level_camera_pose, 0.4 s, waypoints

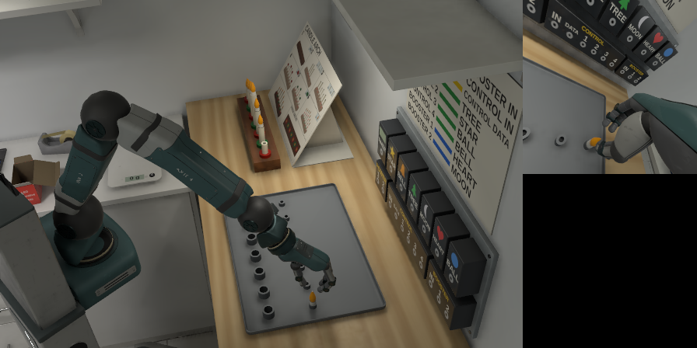R 37 1046 865, 0 100 0, 96 1 -28, 26, tips 15 27 124, 24 67 125, 6 67 125. Base. Camera 1131, -5 64 77, 100 7 0
R509762466500600500596501472026t500500500i500500500m500500500 B500500500

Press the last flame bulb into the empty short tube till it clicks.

R509763465500600500596500471026
